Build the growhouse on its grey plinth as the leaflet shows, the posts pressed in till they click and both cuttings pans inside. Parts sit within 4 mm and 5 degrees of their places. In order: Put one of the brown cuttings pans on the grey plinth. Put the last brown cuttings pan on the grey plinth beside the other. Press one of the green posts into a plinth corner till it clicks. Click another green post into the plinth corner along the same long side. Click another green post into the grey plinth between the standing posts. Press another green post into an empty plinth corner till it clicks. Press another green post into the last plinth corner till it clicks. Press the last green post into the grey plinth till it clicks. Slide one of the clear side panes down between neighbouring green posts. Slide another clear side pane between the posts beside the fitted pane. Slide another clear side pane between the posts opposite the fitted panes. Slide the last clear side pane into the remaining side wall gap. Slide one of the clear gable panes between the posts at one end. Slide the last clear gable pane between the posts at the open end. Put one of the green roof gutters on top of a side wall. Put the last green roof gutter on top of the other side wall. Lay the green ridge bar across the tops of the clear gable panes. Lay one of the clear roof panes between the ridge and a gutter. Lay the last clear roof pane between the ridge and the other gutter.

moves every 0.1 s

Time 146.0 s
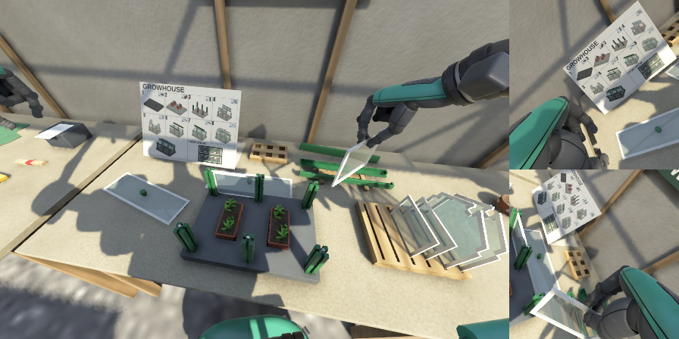C544 R557548326501600510455492589000t515539624i525552626m507553625r490543556l478542551e625531244 L378543335500600501474501404019t515477624i515430625m507456574r490460566l479461559e373543244 E494537

R467489506501519499500
R466494506500519499500
R464498506499518499500
R462504505500518499500e471483548
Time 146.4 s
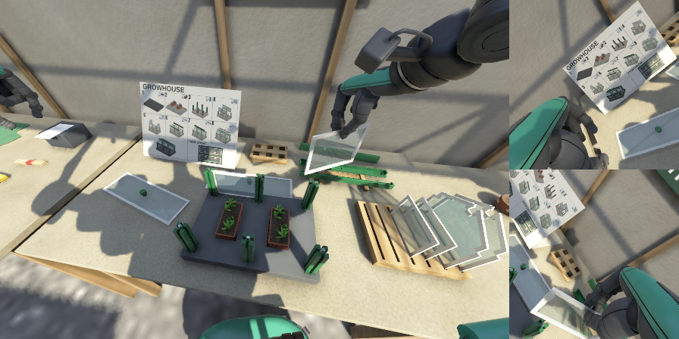C544 R543546329505599509480492598000t515539624i525552626m507553625r490543556l478542551e618526264 L378543335500600501474501404019t515477624i515430625m507456574r490460566l479461559e373543244 E494537

R460508504500519499500
R459513503500518500500
R460518503499516500500
R469517503500513500500
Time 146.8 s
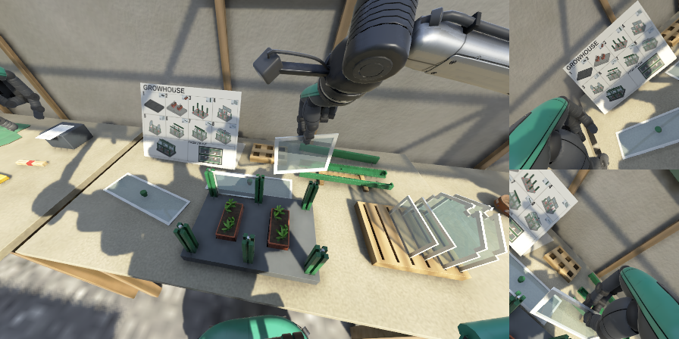C544 R526552331508599506506493600000t515539624i525552626m507553625r490543556l478542551e603521284 L378544335500600501474501404019t515477624i515430625m507456574r490460566l479461559e373543244 E494537

R480514501500509500500t504520492i496488495m498491495
R491507499e488496508
hold
R500499500500500500500
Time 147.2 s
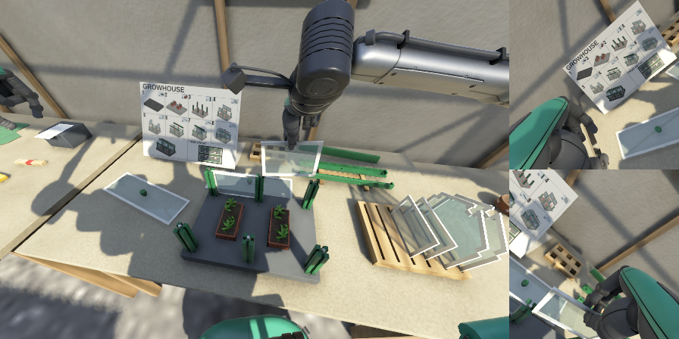C544 R520555331509599506514493599000t515539624i525552626m505553625r490543556l478542551e596519289 L378544335500600501474501404019t515477624i515430625m507456574r490460566l479461559e373543244 E494537

R500499500
hold
R500500501501504499500
R500501501501507499500
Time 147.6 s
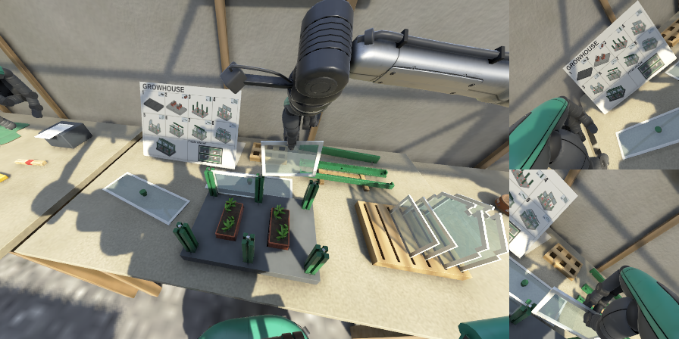C544 R520555331510599506516493598000t515539624i525552626m505553625r490543556l478542551e595519290 L378543335500600501474501404019t515477624i515430625m507456574r490460566l479461559e373543244 E494537

R500505501501506499500
R500509500
R500510499500500500500
R500509499
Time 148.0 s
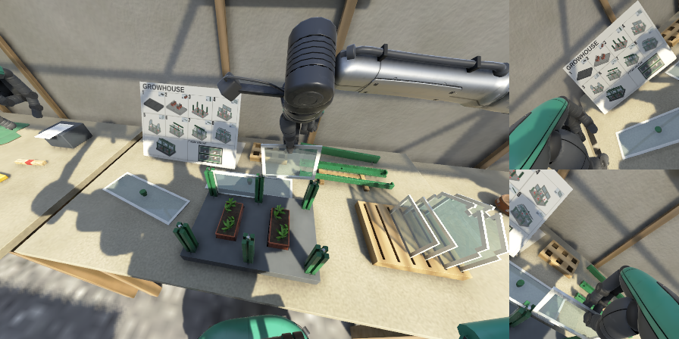C544 R520558331511599506521492597000t515539624i525552626m505553625r490543556l478542551e594520291 L378543335500600501474501404019t515477624i515430625m507456574r490460566l479461559e373543244 E494537

R500507500500500501500
R499506500
R500506500500500502500
R502506499500500503500
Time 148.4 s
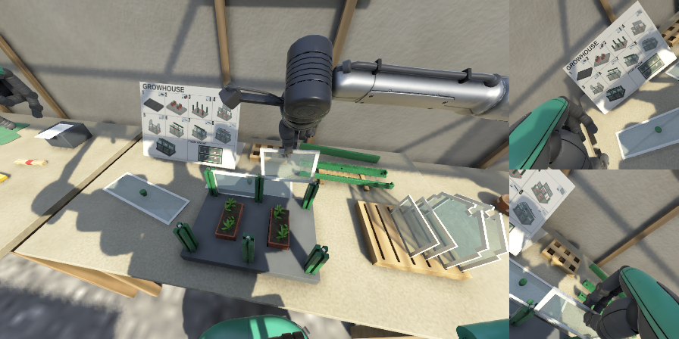C544 R520561331509599506521492597000t515539624i525552626m505553625r490543556l478542551e595522291 L378543335500600501474501404019t515477624i515430625m507456574r490460566l479461559e373543244 E494537

R505506499501500505500
R506505499501500505500
R504503499
R502501499500500501500
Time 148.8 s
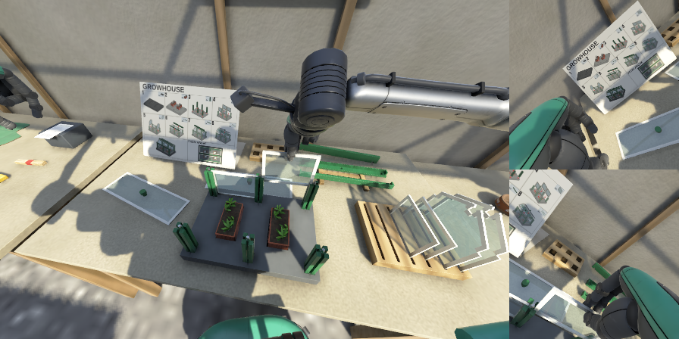C544 R521564331503600507522492597000t515539624i525552626m505553625r490543556l478542551e598524288 L378543335500600501474501404019t515477624i515430625m507456574r490460566l479461559e373543244 E494537

hold
hold
R501505500500500501500
R501512500500500502500
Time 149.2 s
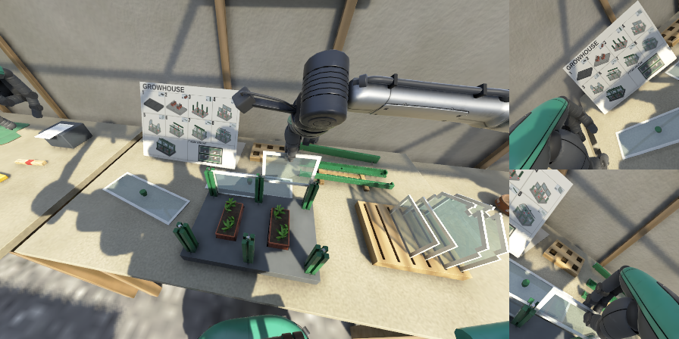C544 R522565331503600507522493597000t515539624i525552626m505553625r490543556l478542551e599524288 L378543335500600501474501404019t515477624i515430625m507456574r490460566l479461559e373543244 E494537

R501517500500500502500
R501520500
R501523500i496487495e503507499
R500524500e502507500
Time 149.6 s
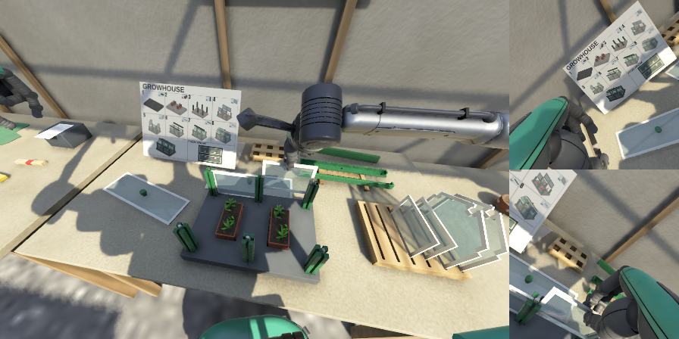C544 R522573331501600507522493597000t515539624i525552626m505553625r490543556l478542551e600528287 L378543335500600501474501404019t515477624i515430625m507456574r490460566l479461559e373543244 E494537

R500524500e499508501
R500524499
R500522499
R500518500
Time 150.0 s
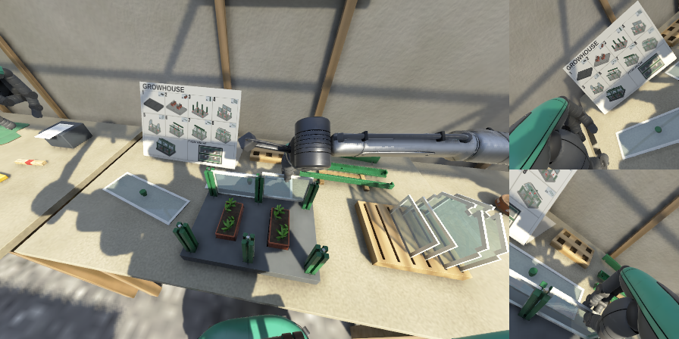C544 R522584331501600507522493597000t515539624i525551626m505553625r490543556l478542551e600532288 L378543335500600501474501404019t515477624i515430625m507456574r490460566l479461559e373543244 E494537

R500513500
R500508500i495487494
hold
hold
